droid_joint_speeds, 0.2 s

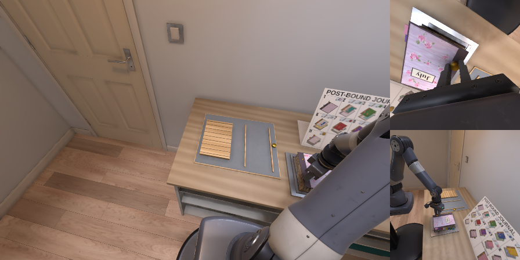R joints 33 38 99 0 43 102, 402 -226 83, 0 -1 -100, -70 72 -1, 21. Torso joints 511. Base. Camera 16 170 731, 62 14 -77, 22 -97 0

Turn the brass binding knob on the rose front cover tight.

[-0.01, 0.01, -0.03, -0.02, 0.04, 2.12, 1.00, 0.000, 0.000, 0.000, 0.00]
